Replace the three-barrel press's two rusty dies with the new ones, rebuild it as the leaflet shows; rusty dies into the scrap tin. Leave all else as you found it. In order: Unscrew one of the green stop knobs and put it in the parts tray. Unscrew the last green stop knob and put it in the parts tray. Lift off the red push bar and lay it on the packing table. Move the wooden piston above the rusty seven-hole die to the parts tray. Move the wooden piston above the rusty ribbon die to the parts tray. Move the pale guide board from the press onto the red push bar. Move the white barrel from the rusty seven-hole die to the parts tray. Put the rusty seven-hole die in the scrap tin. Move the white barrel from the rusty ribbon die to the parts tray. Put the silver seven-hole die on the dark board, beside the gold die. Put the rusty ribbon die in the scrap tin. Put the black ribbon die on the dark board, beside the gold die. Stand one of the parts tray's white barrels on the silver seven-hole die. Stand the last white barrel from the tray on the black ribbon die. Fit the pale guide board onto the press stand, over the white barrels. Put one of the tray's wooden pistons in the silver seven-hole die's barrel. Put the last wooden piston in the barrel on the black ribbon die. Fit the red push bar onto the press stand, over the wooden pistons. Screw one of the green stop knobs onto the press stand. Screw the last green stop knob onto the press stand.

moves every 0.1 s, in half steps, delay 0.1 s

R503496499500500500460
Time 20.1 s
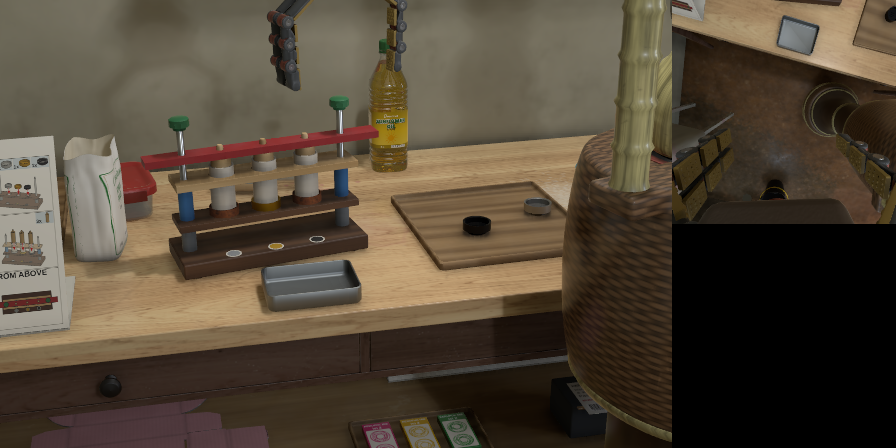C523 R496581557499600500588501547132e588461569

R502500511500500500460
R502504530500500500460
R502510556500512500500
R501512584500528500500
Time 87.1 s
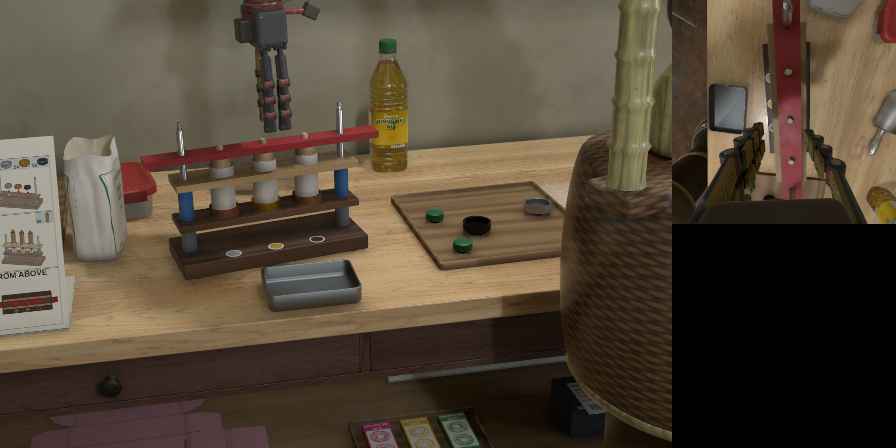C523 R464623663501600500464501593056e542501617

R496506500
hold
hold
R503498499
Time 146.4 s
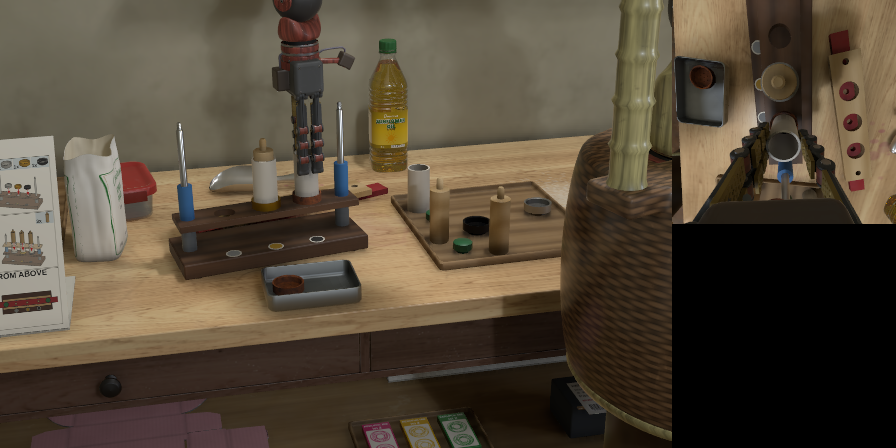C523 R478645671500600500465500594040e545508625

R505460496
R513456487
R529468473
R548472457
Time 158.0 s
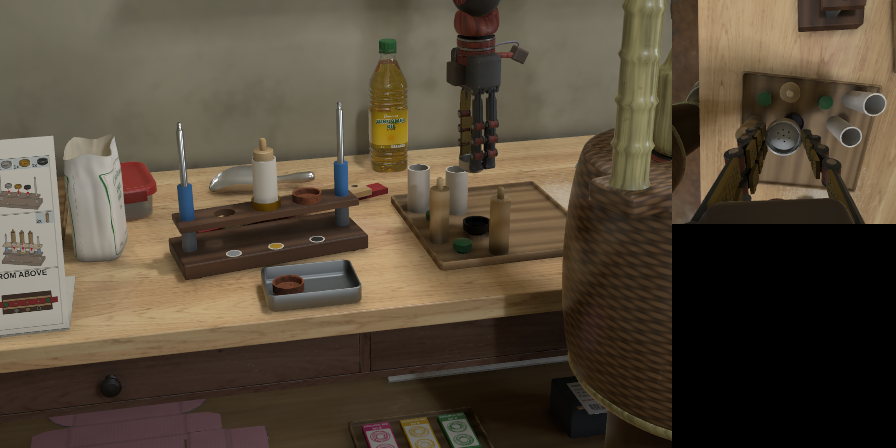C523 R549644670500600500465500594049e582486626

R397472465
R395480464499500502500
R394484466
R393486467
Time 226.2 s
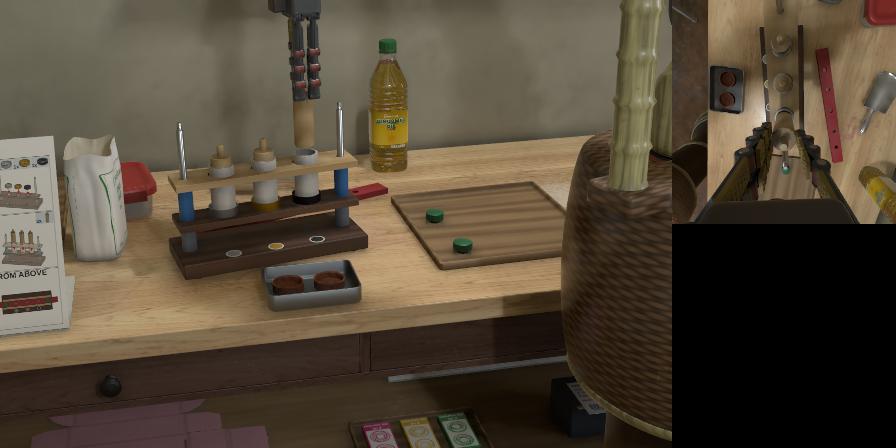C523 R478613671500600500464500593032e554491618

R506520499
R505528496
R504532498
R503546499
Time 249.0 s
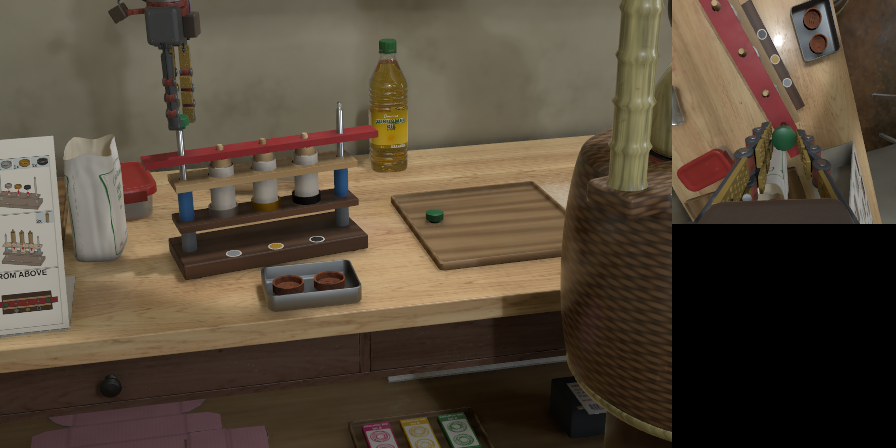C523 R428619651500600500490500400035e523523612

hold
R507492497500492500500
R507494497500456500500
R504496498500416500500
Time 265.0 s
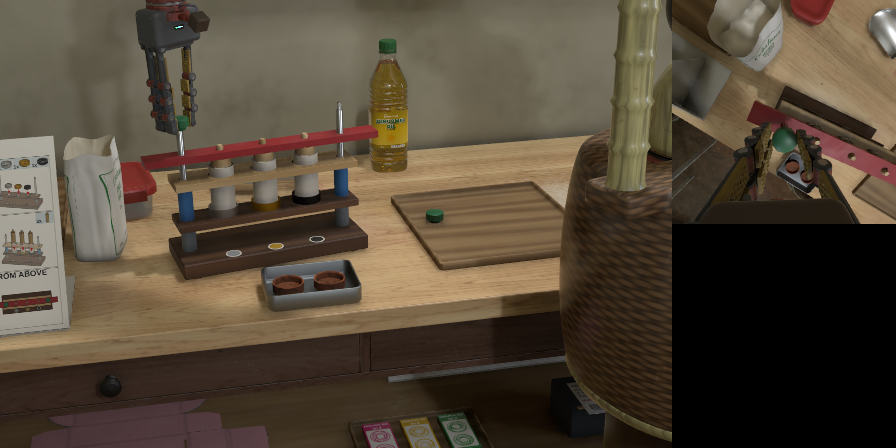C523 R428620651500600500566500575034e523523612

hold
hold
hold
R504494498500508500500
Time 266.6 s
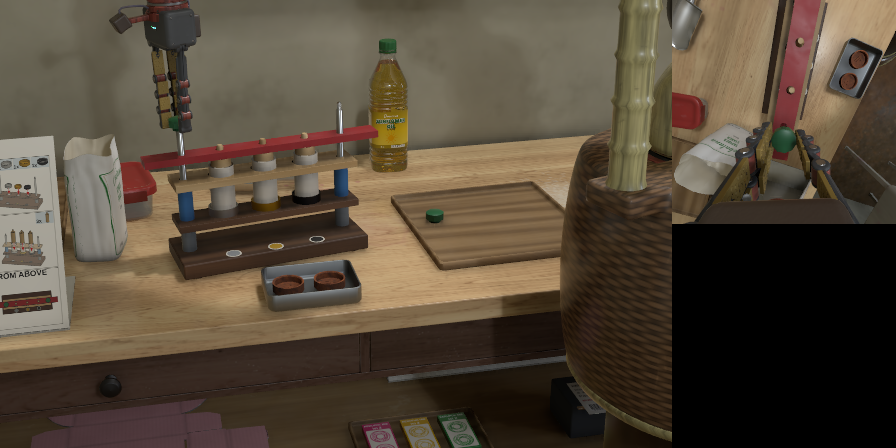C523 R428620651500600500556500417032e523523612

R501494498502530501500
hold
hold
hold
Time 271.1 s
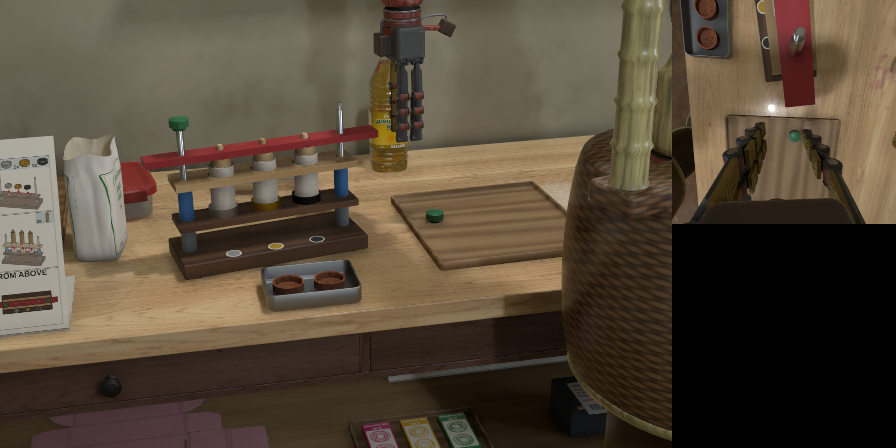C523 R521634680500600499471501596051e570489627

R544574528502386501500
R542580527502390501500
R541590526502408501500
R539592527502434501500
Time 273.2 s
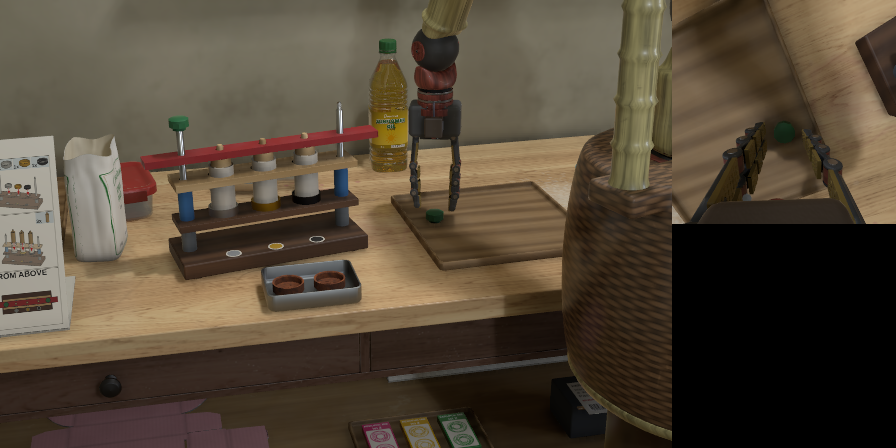C523 R537674692500600500401501516051e567515647

R504518498
R501502498
hold
R503496499502500501473
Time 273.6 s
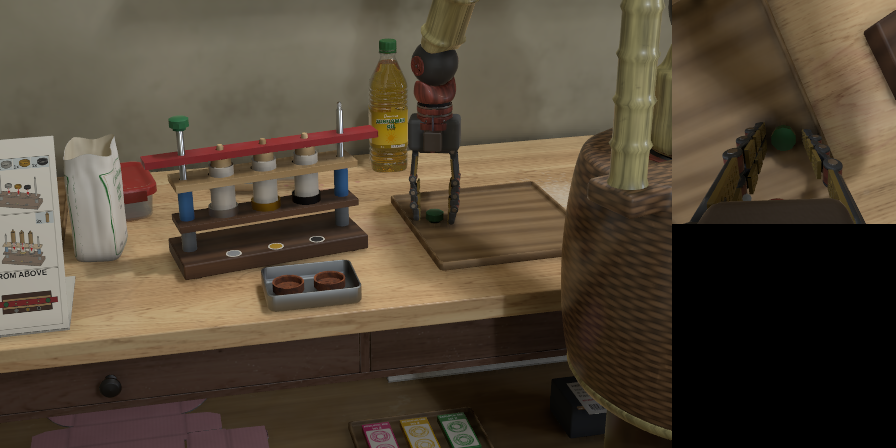C523 R536679692500600500401500517051e566519648

hold
hold
hold
hold
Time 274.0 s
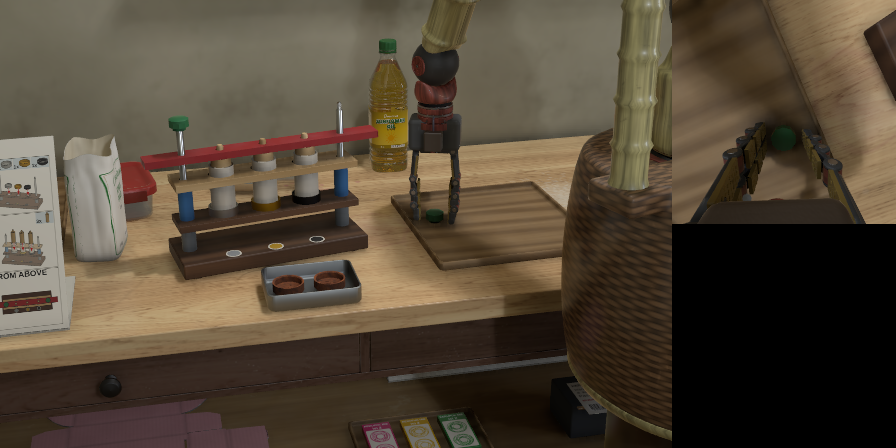C523 R537679692500600500401500517049e567519648

hold
hold
hold
hold
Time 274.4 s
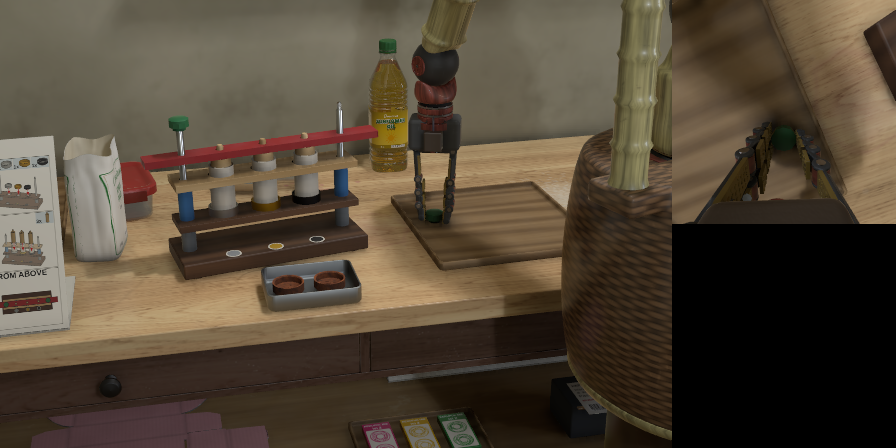C523 R536679692500600500401500517032e567519648

hold
hold
R501496498500500500490
hold
hold
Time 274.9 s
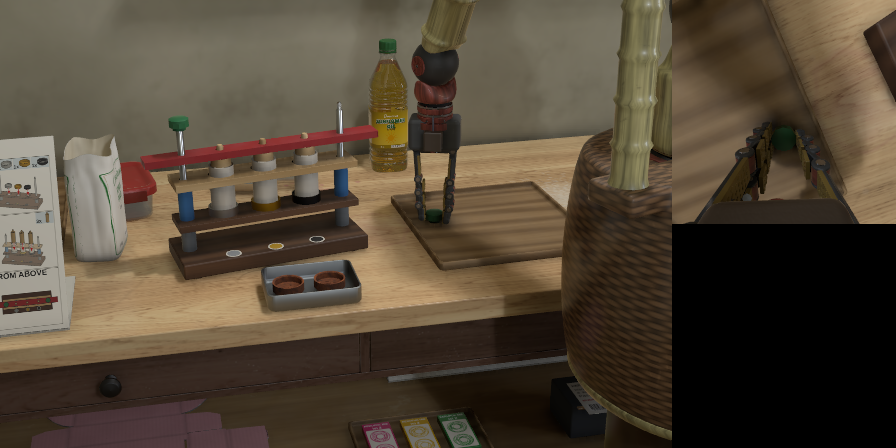C523 R536679692500600500401500517032e566519648

R503498499
hold
hold
hold
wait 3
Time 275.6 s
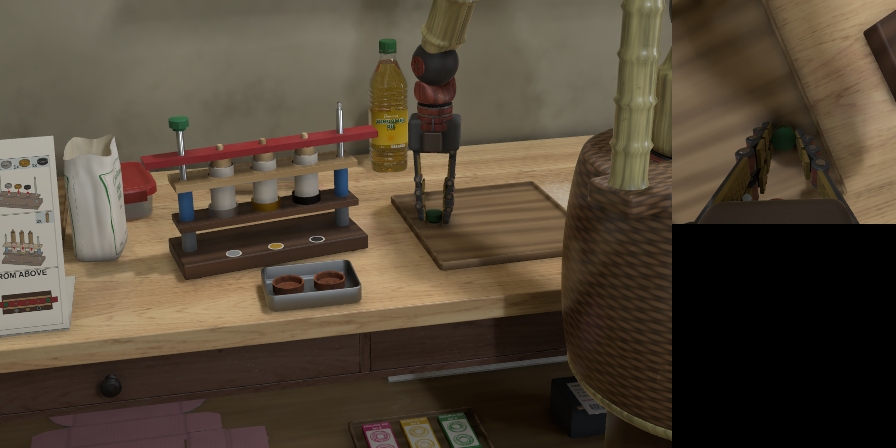C523 R536679692500600500401500517031e566519648

hold
R503480499
R501458498
R492428497500496500500
R485410493500490500500
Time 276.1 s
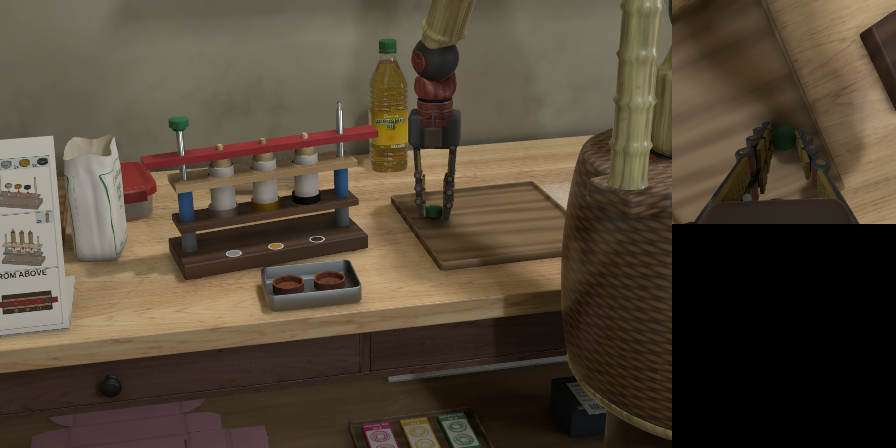C523 R536676692500600501401500517031e567516647

R478398491498480499500
R473396487497474501500
R467396489497470501500
R467396489498468499500
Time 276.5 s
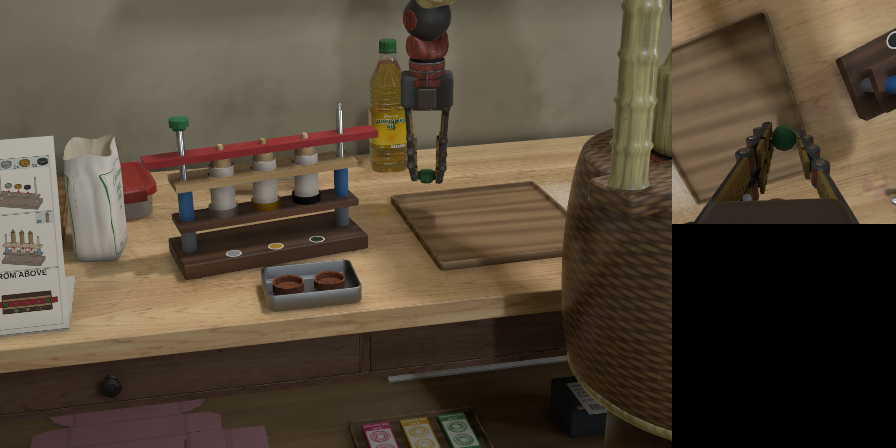C523 R532656690500600501400500505031e569502639

R465398487498466499500
R464398486499464502500
R459402483497466501500
R452402482498468499500
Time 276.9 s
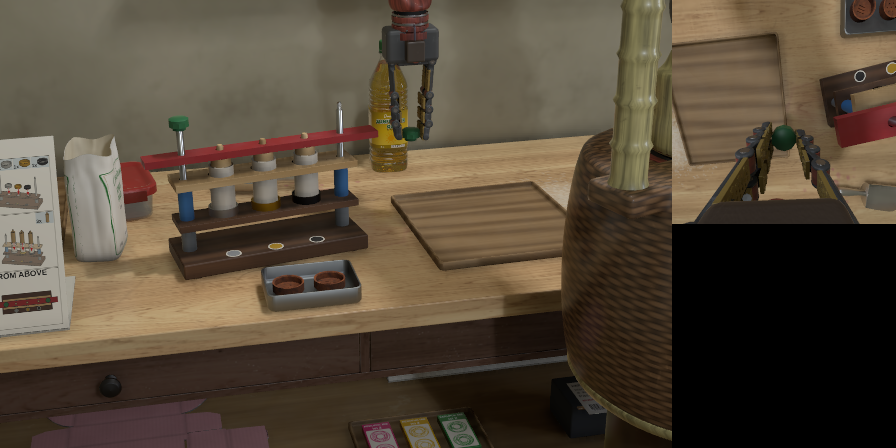C523 R524635687500600501402500481031e571491630

R446408480498472499500
R440412479500476500500
R433426474499478502500
R429440474499478502500
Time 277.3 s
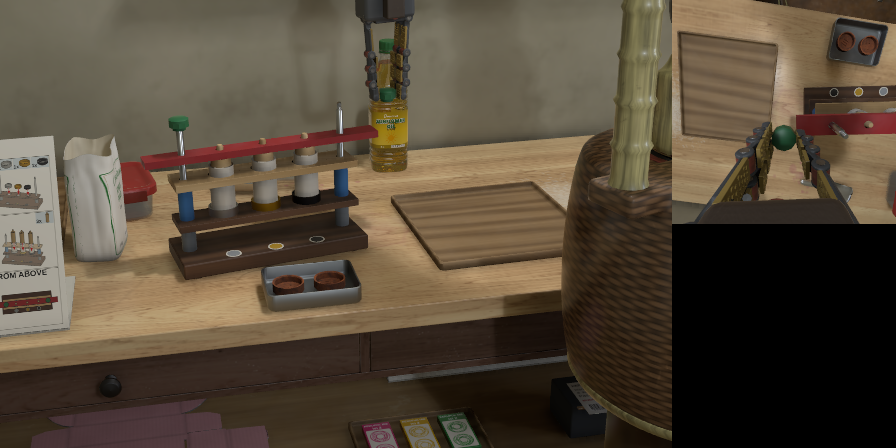C523 R514618684500600500407501463031e571483622

R429470474499482502500
R433500474500488500500
R452522482500494500500
R476526489499498502500
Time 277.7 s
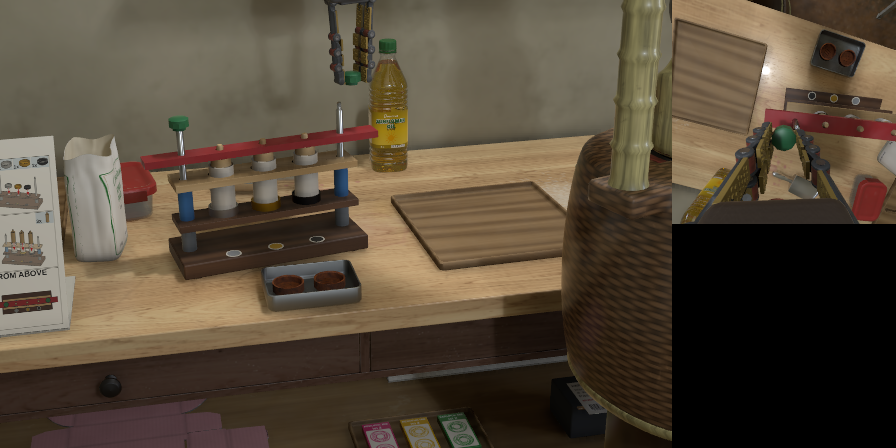C523 R499609678500600500413500450031e565484619

R493516496
hold
hold
R504496498
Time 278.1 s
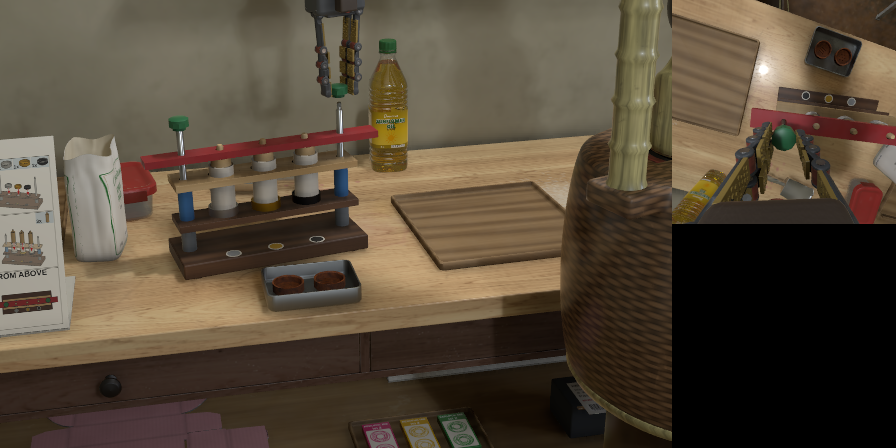C523 R493614677500600500414500449031e562487620

hold
hold
R503506499
R504514500
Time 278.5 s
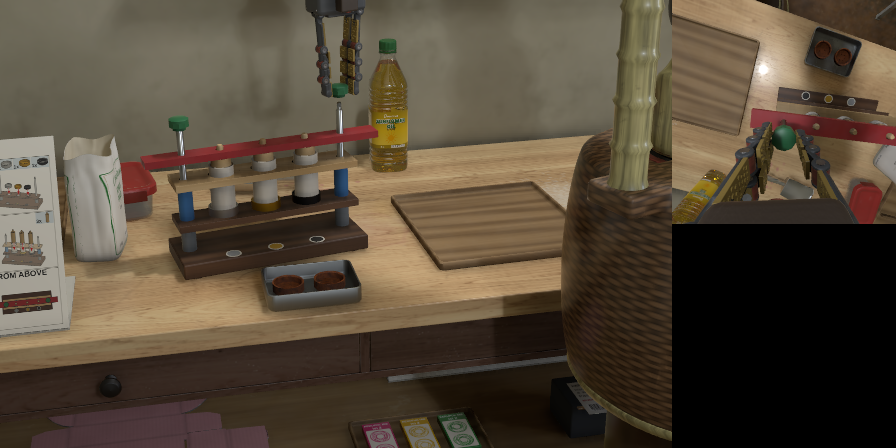C523 R493614676500600500414500449031e562487620

R504518500
R503514499
hold
hold
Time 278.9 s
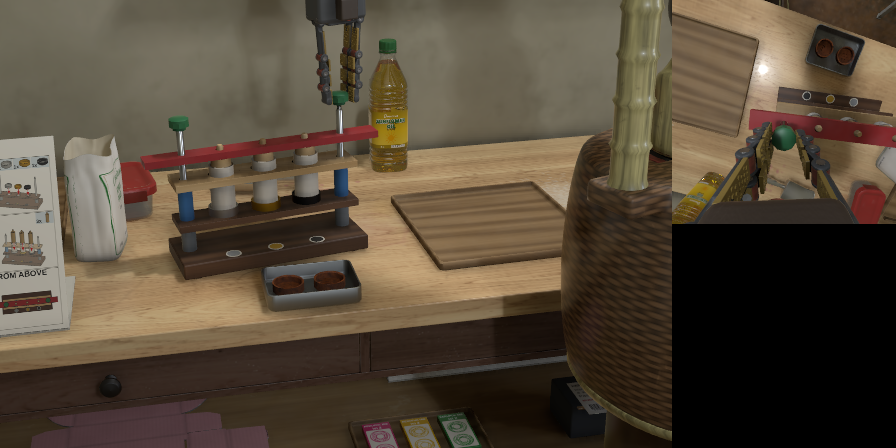C523 R493618677500600500414500449031e561489621

hold
hold
hold
hold
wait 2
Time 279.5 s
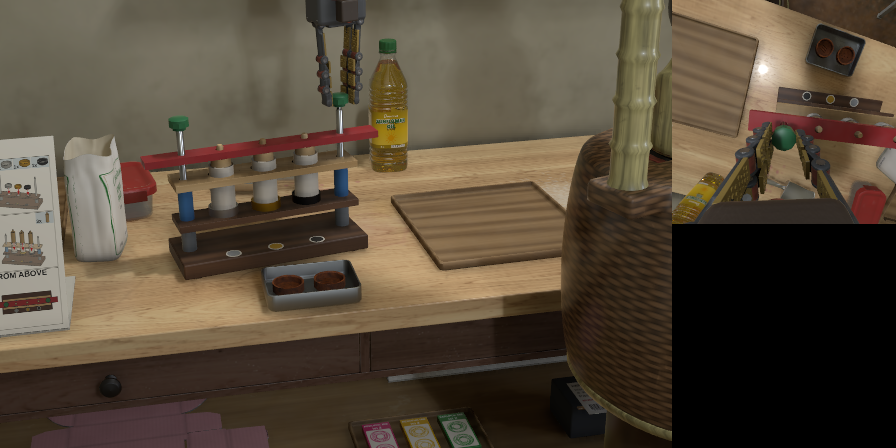C523 R493618676500600500414500449031e561489621

hold
R503500499
R503504499
hold
R503500499500506500500
R504500498500542500500
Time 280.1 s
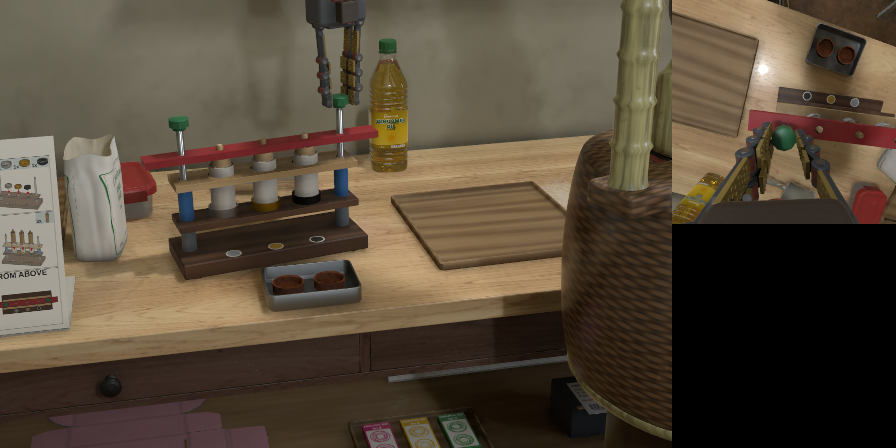C523 R493618676500600500414500449031e560489621

R504500498500584500500
R504500498500610500500
R506500499501618498500
R504500498501622498500
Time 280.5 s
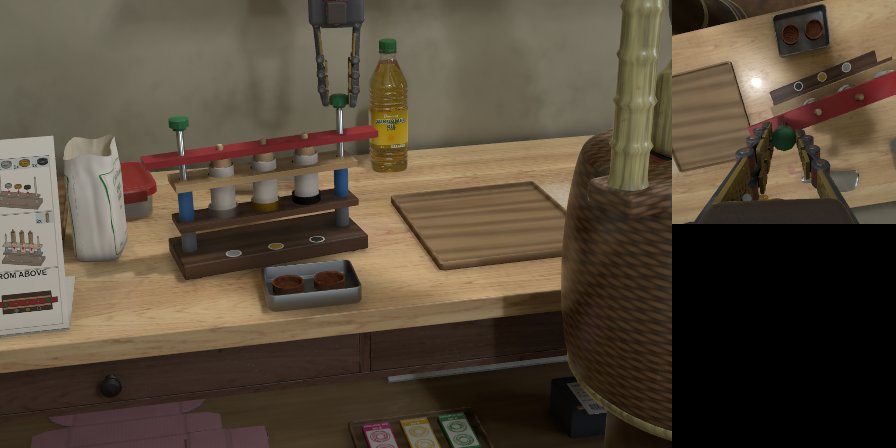C523 R494618677500600500400500507031e560489621

R504500498501622498500
R504500498501622498500
R504500498501624498500
R505500496501624498500
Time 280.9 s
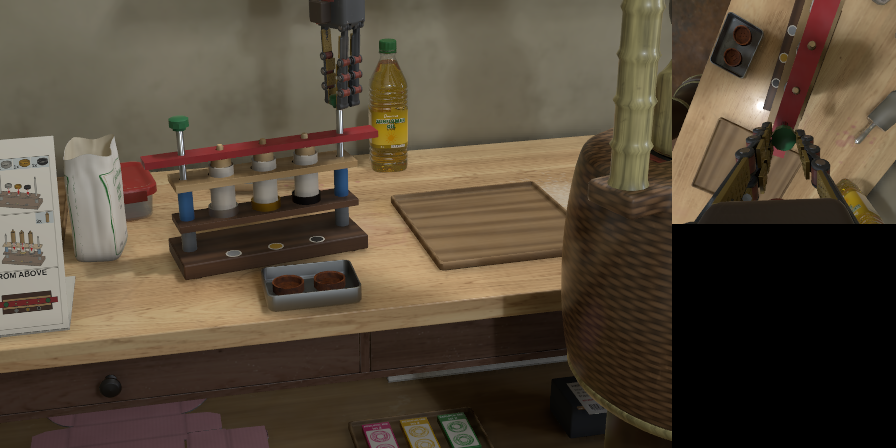C523 R494618676500600500442500582031e561489621

R505500496501622498500
R502500497500622500500
R502500497501622498500
R502500497501624498500
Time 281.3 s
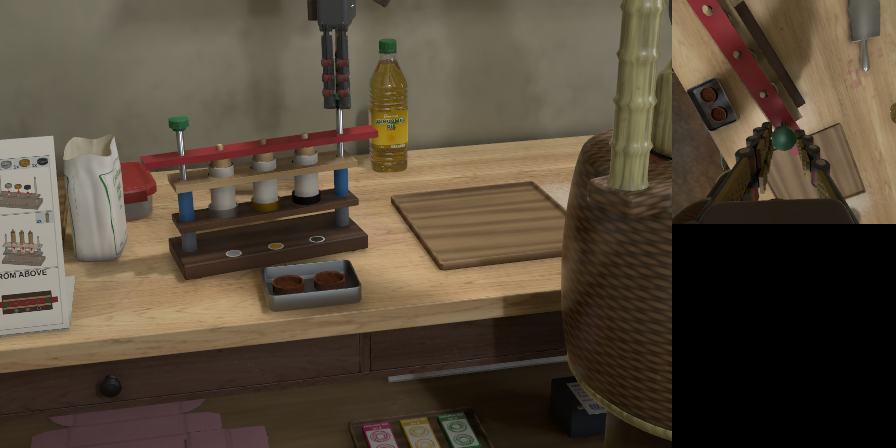C523 R494619676500600500527500596031e561489621

R502500497501624498500
R502500497501622498500
R502500497501622498500
R502500497501624498500
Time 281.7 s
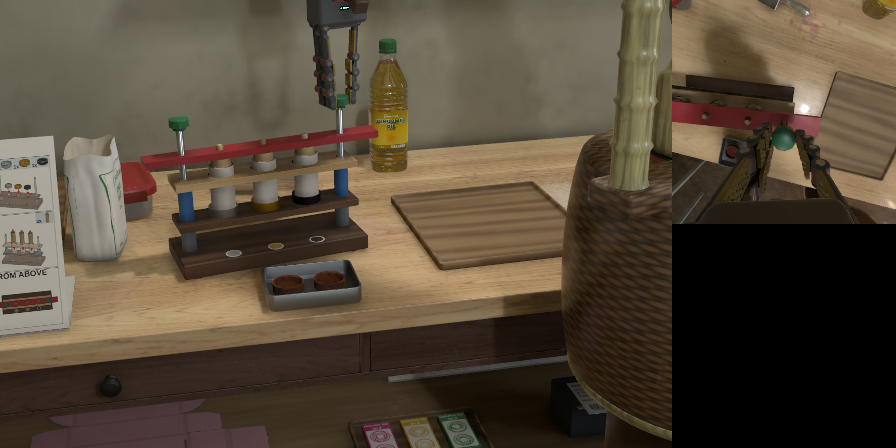C523 R494619676499600500592501540031e561489621

R501500498501624498500
R501500498501622498500
R501500498499622497500
R501500498499622497500
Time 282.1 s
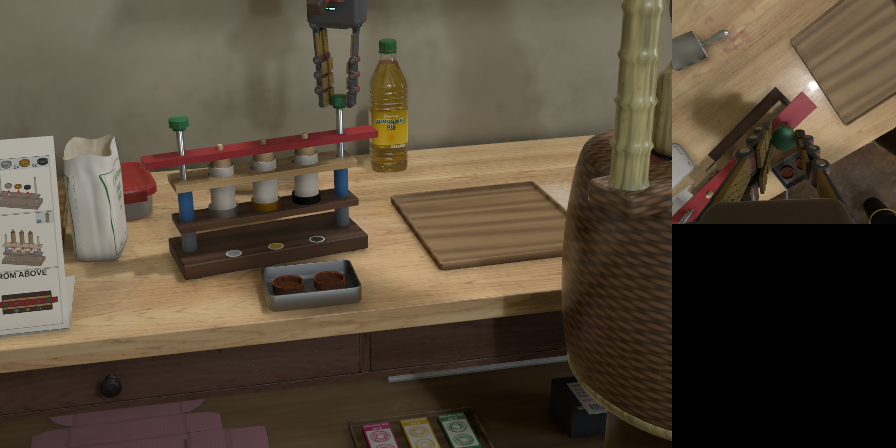C523 R494619676499600500589501454031e561489621

R501500498499622497500
R501500498499624497500
R503500499499622497500
R503500499498616499500
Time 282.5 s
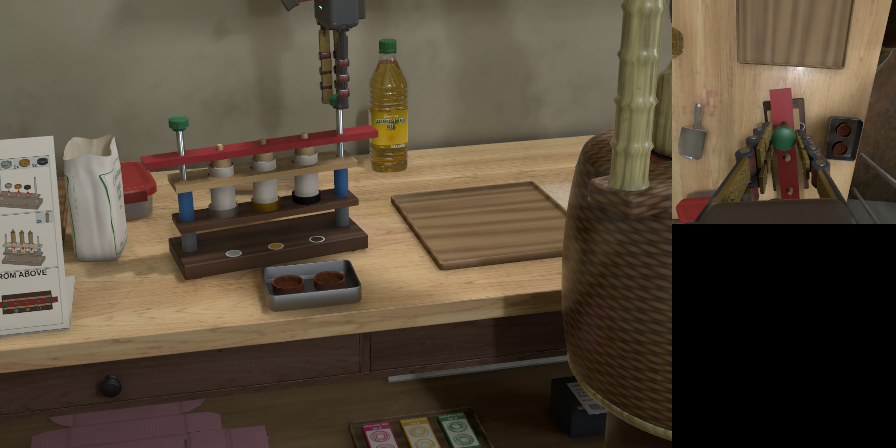C523 R493619676499600501531501405031e560489621

R503500499498604499510
R503500499500566500500
R503500499500526500500
hold
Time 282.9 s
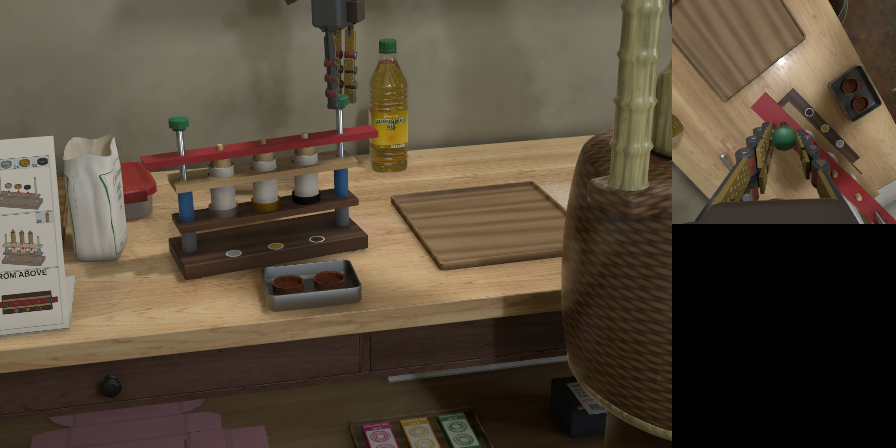C523 R493619676500600501462501408031e560489621

hold
hold
hold
hold
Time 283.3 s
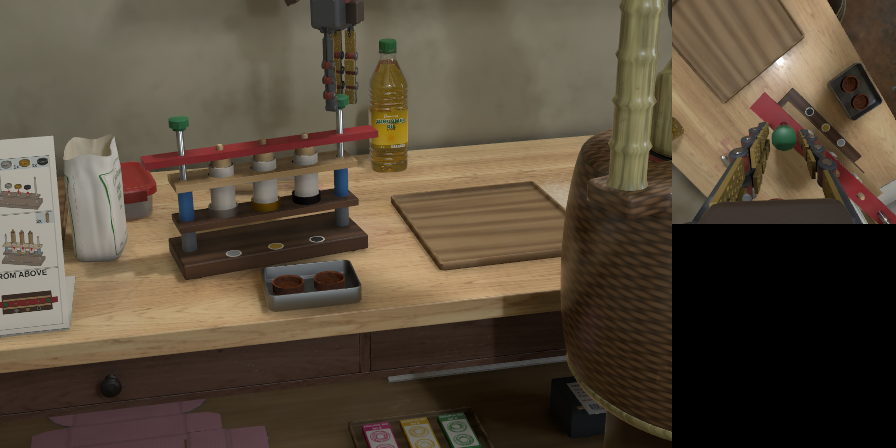C523 R493619677500600500461500408042e560489621

R504496498500494500500
R504496498500458500500
R504496498499416502500
R504496498499390502500
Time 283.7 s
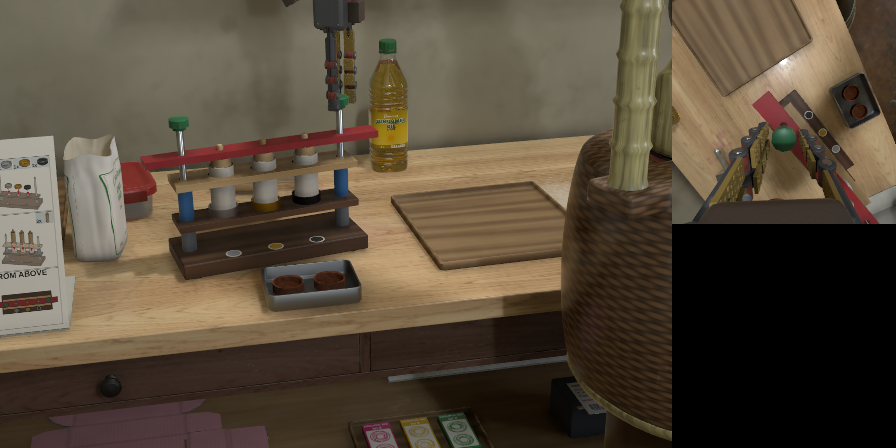C523 R493619676500600500472500404042e560489621

R506496499499382502500
R503496499500380500500
R503496499500380500500
R503496499500378500500
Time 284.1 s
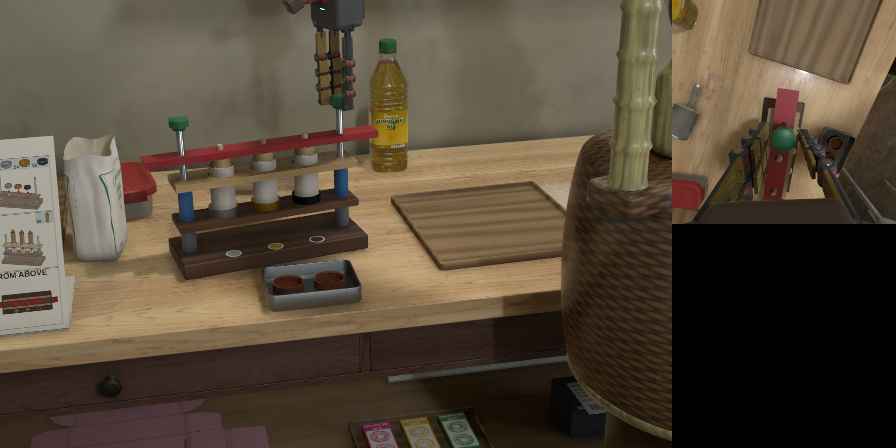C523 R493619676500600500561500421042e560489621

R504496498497378501500
R504496498497378501500
R503496499499378502500
R503496499499378502500
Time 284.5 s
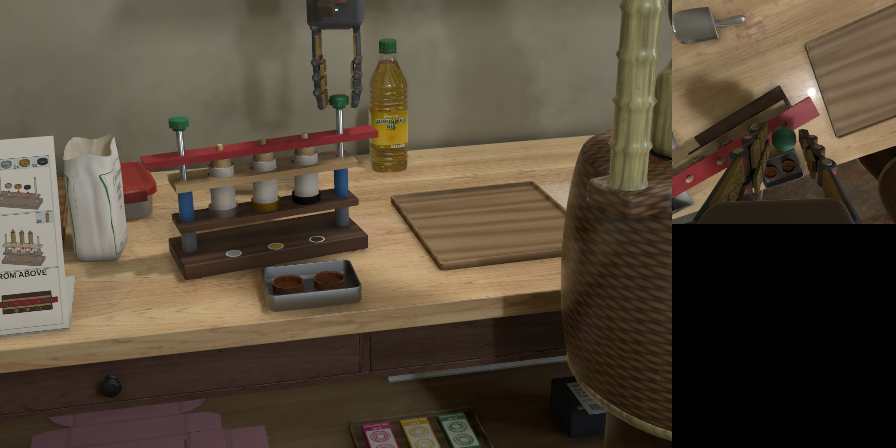C523 R493619676500600500600500498042e560489621

R503496499500380500500
R503496499500380500500
R503498499499378502500
R503498499499378502500
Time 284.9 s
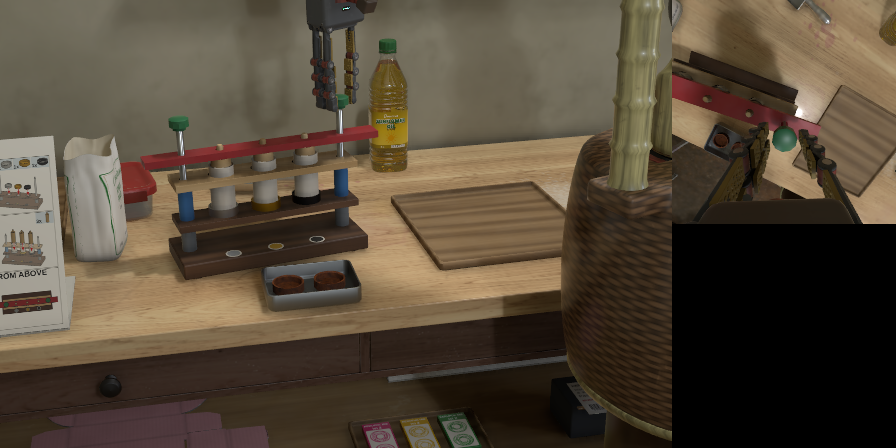C523 R493619676500600500565500576042e560489621

R504496500499378502500
R504496498499380502500
R504496498499380502500
R504496498500378500500
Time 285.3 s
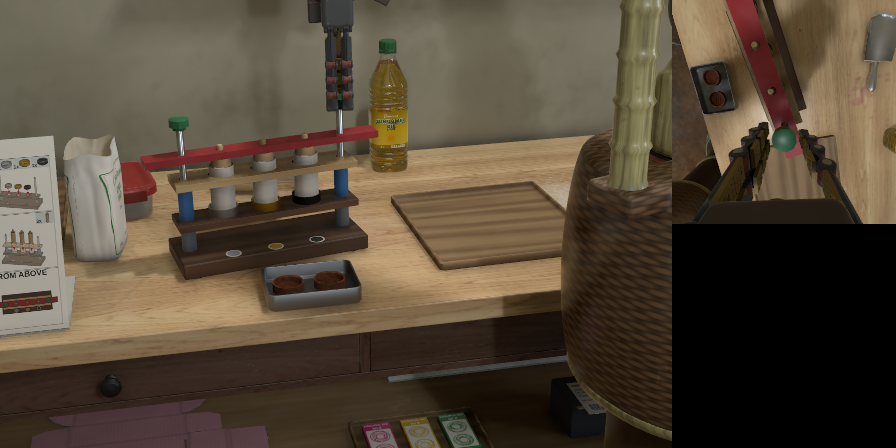C523 R494619676500600500482500598042e560489621

R503496499502378501500
R503496499499378502500
R503496499499378502500
R503496499499380502500
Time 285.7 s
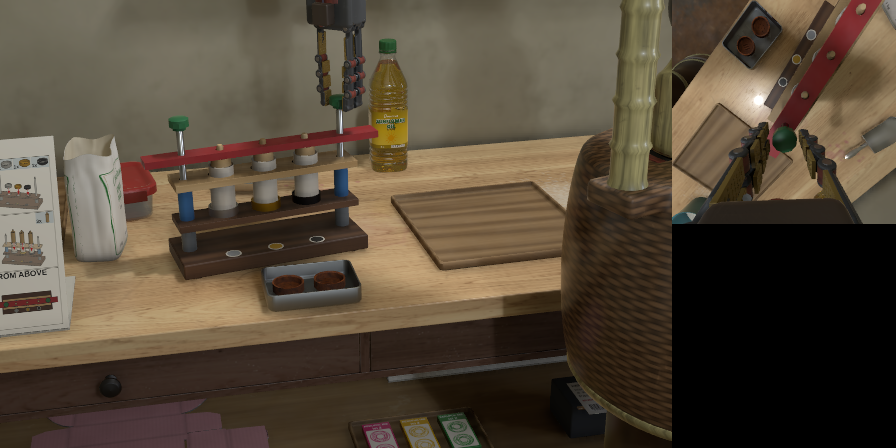C523 R494619676500600500412500548042e560489621

R503496499499380502500
R503496499499384502500
R503496499500398500482
R504498498500436500500
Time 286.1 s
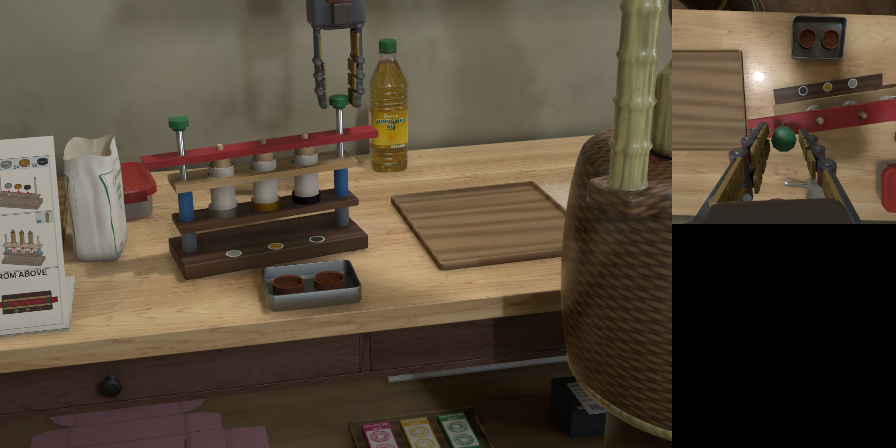C523 R493619676500600500403500474042e560489621

hold
hold
hold
hold
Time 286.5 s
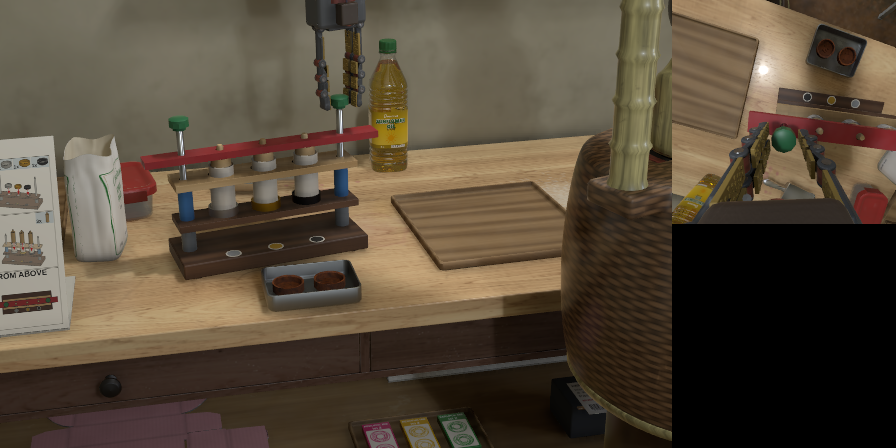C523 R494619676500600500414500448038e560489621

hold
hold
hold
hold
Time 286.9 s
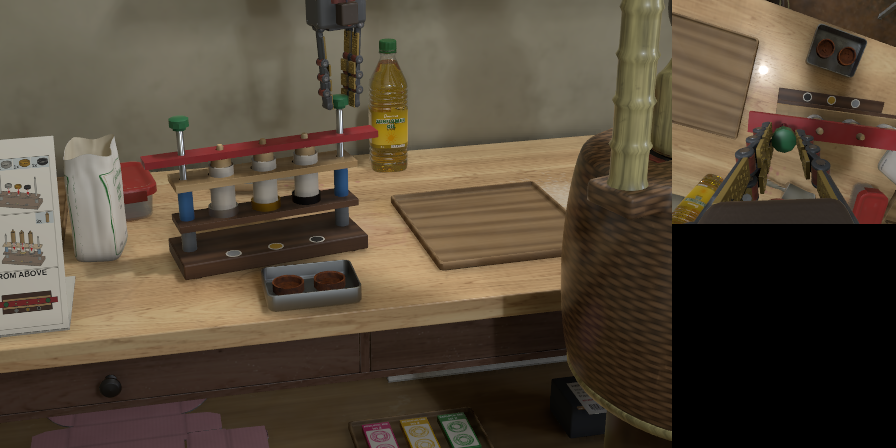C523 R494619676500600500414500449032e560489621

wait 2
R503496499502542501490
R503496499502586501500
R503496499500612500500
R503496499500618500500
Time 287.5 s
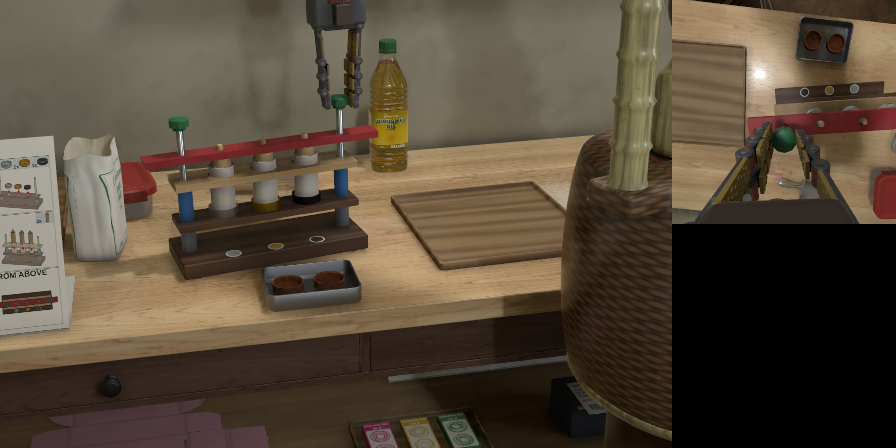C523 R494619676500600500403500476031e560489621

R503496499501620498500
R503496499501622498500
R503496499501622498500
R504496498501622498500
